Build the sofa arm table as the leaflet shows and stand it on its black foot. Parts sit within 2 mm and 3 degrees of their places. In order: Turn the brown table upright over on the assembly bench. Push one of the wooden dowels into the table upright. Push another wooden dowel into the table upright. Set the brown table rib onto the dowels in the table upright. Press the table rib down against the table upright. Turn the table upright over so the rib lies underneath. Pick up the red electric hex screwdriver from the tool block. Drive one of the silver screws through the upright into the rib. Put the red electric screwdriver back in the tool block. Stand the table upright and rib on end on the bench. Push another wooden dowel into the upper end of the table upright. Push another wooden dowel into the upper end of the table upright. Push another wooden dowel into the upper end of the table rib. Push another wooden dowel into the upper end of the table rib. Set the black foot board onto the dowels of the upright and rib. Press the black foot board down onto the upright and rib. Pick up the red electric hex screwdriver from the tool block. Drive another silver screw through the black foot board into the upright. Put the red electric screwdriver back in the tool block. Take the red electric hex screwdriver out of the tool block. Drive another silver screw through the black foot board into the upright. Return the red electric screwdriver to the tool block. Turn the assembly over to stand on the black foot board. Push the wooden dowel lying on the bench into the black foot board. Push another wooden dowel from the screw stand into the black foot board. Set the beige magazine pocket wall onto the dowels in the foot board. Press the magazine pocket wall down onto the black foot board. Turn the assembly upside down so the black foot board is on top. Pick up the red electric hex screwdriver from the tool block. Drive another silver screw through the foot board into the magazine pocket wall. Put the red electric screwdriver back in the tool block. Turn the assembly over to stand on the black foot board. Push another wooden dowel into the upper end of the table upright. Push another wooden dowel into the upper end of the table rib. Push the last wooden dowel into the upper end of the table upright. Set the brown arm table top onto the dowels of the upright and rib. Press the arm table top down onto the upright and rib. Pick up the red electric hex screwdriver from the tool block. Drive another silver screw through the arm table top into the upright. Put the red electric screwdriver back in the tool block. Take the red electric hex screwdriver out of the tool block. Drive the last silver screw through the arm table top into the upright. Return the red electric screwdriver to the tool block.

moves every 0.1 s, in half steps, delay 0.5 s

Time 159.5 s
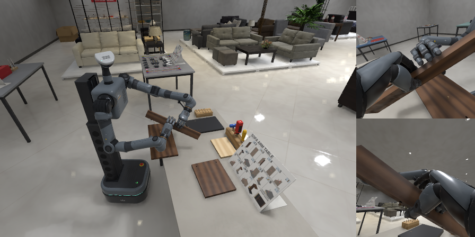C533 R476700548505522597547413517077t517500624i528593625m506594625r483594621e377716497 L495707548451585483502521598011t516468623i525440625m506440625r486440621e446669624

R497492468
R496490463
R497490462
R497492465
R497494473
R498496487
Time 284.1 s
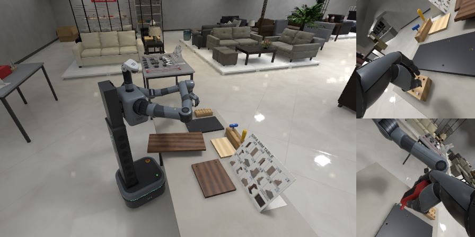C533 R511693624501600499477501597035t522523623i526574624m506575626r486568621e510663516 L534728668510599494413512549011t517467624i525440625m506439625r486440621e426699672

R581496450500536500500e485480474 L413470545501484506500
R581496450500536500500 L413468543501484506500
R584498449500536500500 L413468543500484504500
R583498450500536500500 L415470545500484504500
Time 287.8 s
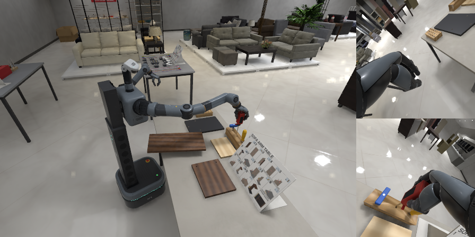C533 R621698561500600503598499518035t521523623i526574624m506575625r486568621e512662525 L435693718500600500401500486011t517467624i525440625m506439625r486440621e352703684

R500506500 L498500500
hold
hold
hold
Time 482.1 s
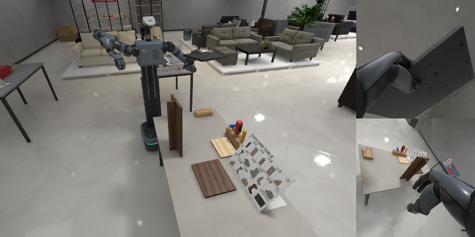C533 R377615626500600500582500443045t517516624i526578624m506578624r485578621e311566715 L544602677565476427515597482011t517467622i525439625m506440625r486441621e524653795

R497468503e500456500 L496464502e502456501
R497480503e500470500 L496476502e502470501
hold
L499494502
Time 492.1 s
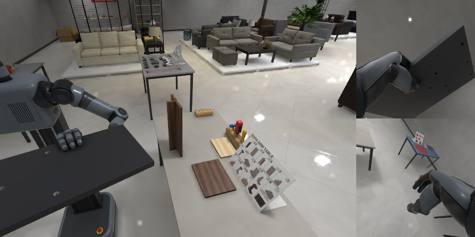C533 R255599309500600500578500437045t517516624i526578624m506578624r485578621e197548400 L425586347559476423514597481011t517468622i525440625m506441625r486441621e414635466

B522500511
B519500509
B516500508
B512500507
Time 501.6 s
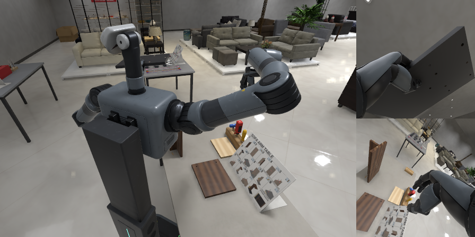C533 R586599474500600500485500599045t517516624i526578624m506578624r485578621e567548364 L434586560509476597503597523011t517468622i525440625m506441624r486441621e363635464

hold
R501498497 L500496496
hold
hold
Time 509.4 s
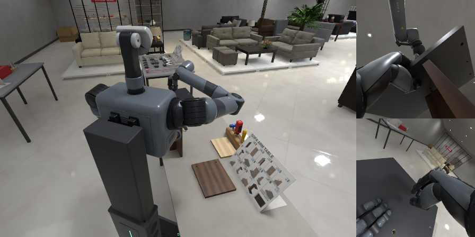C533 R488626536493599510440488579010t516533624i525560624m506560624r486561621e565604448 L487642521473476593484597520011t518468622i525440625m506441624r486442621e412659455

L499500498
L499500498
L499500498
L499500498
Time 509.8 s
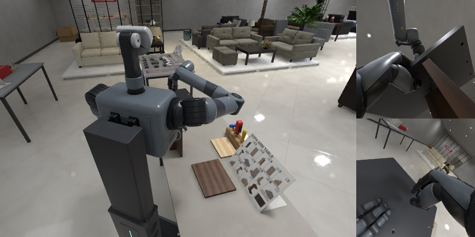C533 R488626536493599510440488579010t516533624i525560624m506560624r486561621e565604448 L486642521473476593484597520011t518468622i525440625m506441624r486442621e412659455

hold
hold
R503512497
R505524495
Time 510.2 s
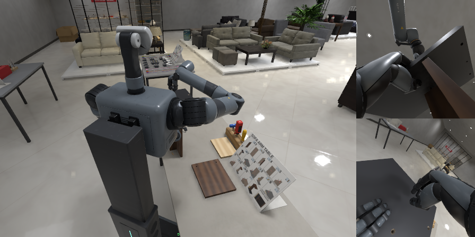C533 R488625536493599510440488579010t516533624i525560624m506560624r486561621e565604448 L486643522473476593484597520011t518468622i525440625m506441624r486442621e412659455

R507530494
R507530494
R507530494
R507528494
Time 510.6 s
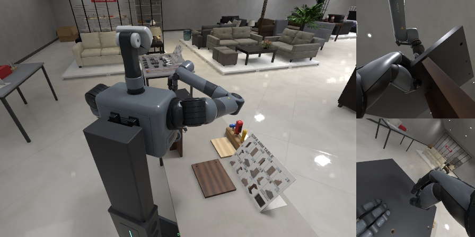C533 R488626536493599510440488579010t516533624i525560624m506560624r486561621e565604448 L486644521473476593484597520011t518468622i525440625m506441624r486442621e412659455

R505524495
R503518495
R501512498
R500510500
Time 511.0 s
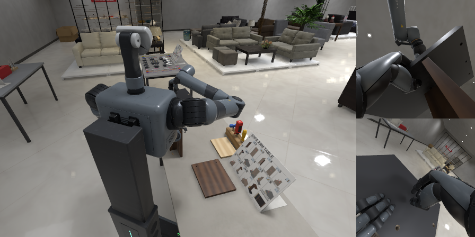C533 R489632535492599510440488579010t516533624i525560624m506560624r486561621e566607446 L486644521473476593484597520011t518468622i525440625m506441624r486442621e412659455

R500512500
R500516500
R501520502
R501522502
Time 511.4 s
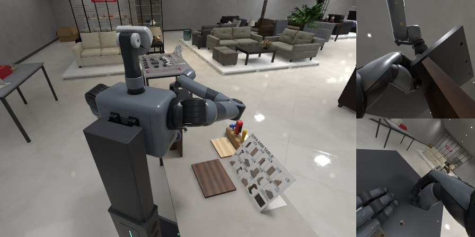C533 R490637534492599510440488579010t517533623i525560624m506560624r486561621e567610444 L486644522473476593484597520011t518468622i525440625m506441624r486442621e412659455

hold
R501522502
hold
hold
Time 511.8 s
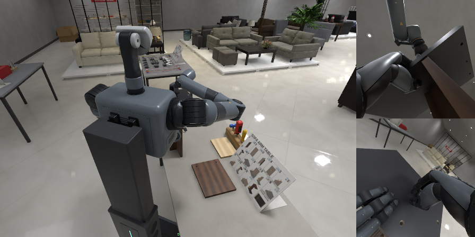C533 R490637534492599510440487579010t517534623i525560624m506560624r486561621e567610444 L486644521473476593484597520011t518468623i525440625m506441624r486442621e412659455

L501494498
L503496495500500500500t502468486i498525488m500513493r500505498
Rt499498501 Lt500488497i499509497m500504498r500501499
L503494495t500501500i500499500m500499500r500499500
R502524501 Lt500501500i500498500m500498500r500498500
R503528503 Lt500497499i500499500m500499500r500499500
R502530506 Lt500496499i500499500m500499500r500499500
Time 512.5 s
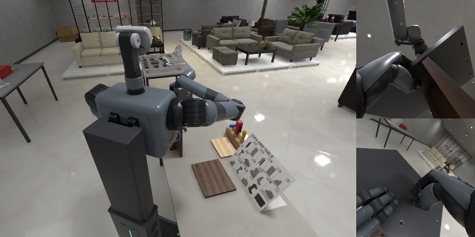C533 R490637534493599510440488579010t517534623i525560624m506560624r486561621e567610444 L486644521473477593484597519011t518468623i525440625m506441624r486442621e412659455

R500532506 L499502502t500498499i500496500m500496500r500496500
R502534506t499496501 L501502498t499503499i501490500m500490500r499488500
R502532506 L504504491t499506499i501488500m500487501r499486500
R502524506 L507508481
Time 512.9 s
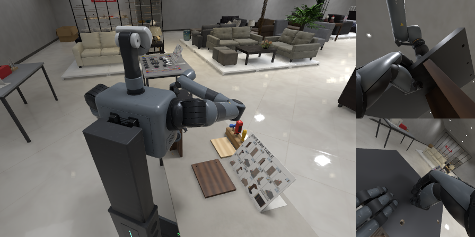C533 R490638534492599510440487579009t517535623i525560624m506560624r486561621e566610444 L487643520473476593484597520019t518475624i525439625m506440624r486441621e412659455

R499516504 L510512475
R499508504t499495502 L512514466t500500501m500498500
R501500502t499495502 L514514459
R500488500 L514514453
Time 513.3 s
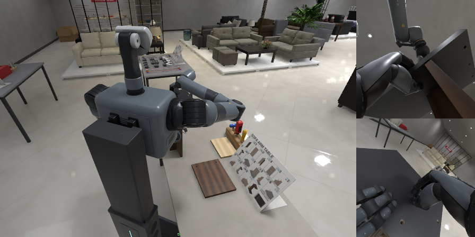C533 R490638534493599510440487579008t517535623i525560624m506560624r486561621e566610444 L487643518473476593484597520031t517479623i526431625m506432624r485431621e412659454

R499476498 L512512453t500499500
R499464498t500500499 L509506471
R499462498t501502499
R498478501t501503499
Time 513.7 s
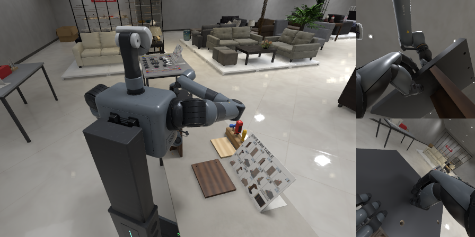C533 R490638534493599509440488579010t517533624i525560624m506560624r486561621e566610444 L489646510473476593483597520038t517481624i526426625m506426625r485426621e413660450

R499492502 L499500502
hold
hold
hold
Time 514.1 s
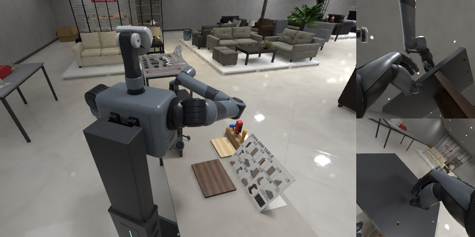C533 R490631534492599510440488579012t516531624i525560624m506560624r486561621e567607445 L491647504473476593483597520038t517480624i526426625m506426625r485426621e415660448

hold
R502502499 L500502500
hold
L501502502
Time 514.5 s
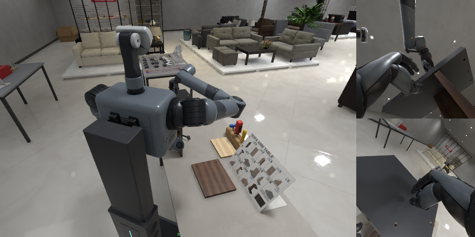C533 R490630534493599510440488579011t517533624i525560624m506560624r486561621e567607446 L491647504473476593483597520038t517480624i526426625m506426625r485426621e415660448

hold
hold
hold
L504462478t500494500i499506500m500506500r500505500
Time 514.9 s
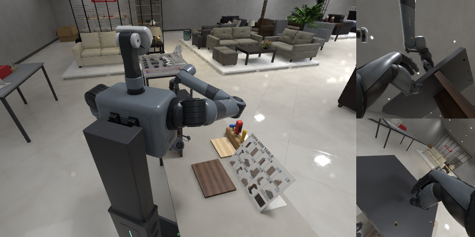C533 R490630534493599510440488579011t517533624i525560624m506560624r486561621e567607445 L491648504473476593483597520038t517480624i526426625m506426625r485426621e415660448

L508424461t500489500i499511500m500511500r501510500
L504406470t500488500i499512500m500512500r501511500
L496404493498502501500t500495499i500503499m500502499r501507500
L480412520488506503500t502480493i499511496m500506497r500505500e463498524
L465432538477510506500t500498500i500502500m500503500e447498518
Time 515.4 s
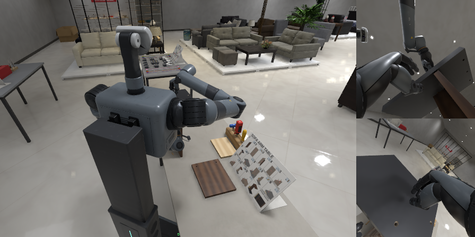C533 R491630534493599510440488579011t517533624i525560624m506560624r486561621e567607445 L491648504473476593483597520038t517480624i526426625m506426625r485426621e415660448

L457460549471514506500t501490497i499507498m500504499e444498490
L454482552471514506500t502480491i499513495m500507498e443498472
L453492550471514506500t499505502i500498501m500499501
L453496550469514506500t500494498i500503499m500502499
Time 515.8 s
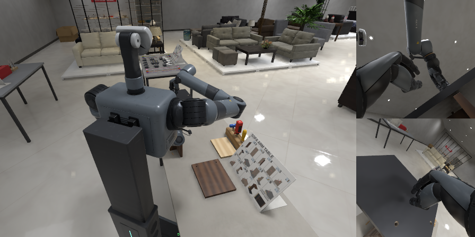C533 R491630534492599510440488579011t517533624i525560624m506560624r486561621e567607445 L492629499473477594484597519016t517469624i525437625m506437625r486437621e412661447

L454498552467514507500t499512504i500495502m500497502
L454498554467514507500
L453498556469512506500
L454496554468512504500
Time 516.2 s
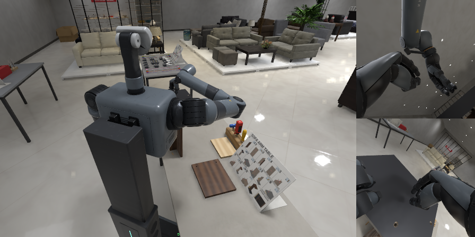C533 R490630535492599510440488579011t517533624i525560624m506560624r486561621e567607445 L484619509483497598480598500000t518457620i524445622m506441623r486439621e400660446

L458496551468514504500
L465498549467514507500
L477498546467512507500
L487496543469512506500e509500543
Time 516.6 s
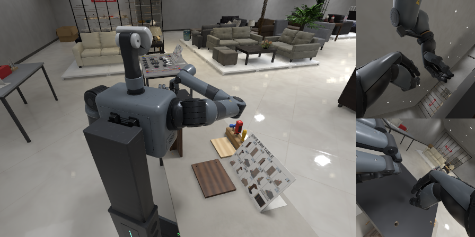C533 R491630534492599510440488579011t517533624i525560624m506560624r486561621e567607445 L474619520493521598474594478005t517463622i525442624m506441624r486439621e389658442

L496498540469514506500e506496562
L502498537467514507500e512492569
L509498535467512507500e520488575
L515496531467514507500
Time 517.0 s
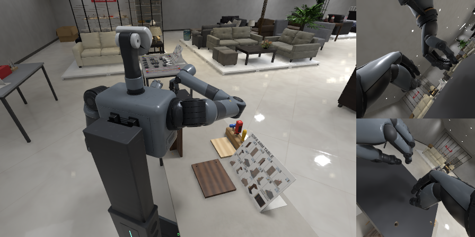C533 R490630534492599510440488579011t517533624i525560624m506560624r486561621e567607445 L466619531501544590467585459010t516467623i525440624m506440624r486439621e386657439

L518498528467514507500
R501500502500502500500 L522496527467514507500
R497500513500516500500 L526496528467514507500
R493500527500530500500 L528498528469514506500
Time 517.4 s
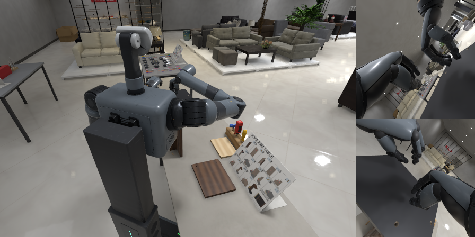C533 R490630534493599510440488579011t517533624i525560624m506560624r486561621e567607445 L464619539508564576458571444010t516467623i525440624m506440624r486439621e388657451

R491500529500536500500 L528498526469512506500
R492500523500538500500 L528496526467512507500e530460566
R493500514500538500500 L530498527467514507500e527456563
R497500505500536500500 L530502527469514506500
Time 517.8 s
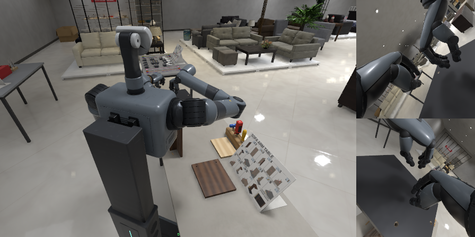C533 R490630534493599510441488580011t517533624i525560624m506560624r486561621e567607445 L468619546511582556448553433010t516467623i525440624m506440624r486439621e394653468

R498500494502536499500 L527520524471512506500
R499500482499536498500 L524540519474510505500
R501500465499536498500e495504503 L513556511486506502500
R504500447500536500500e503506495 L503560503
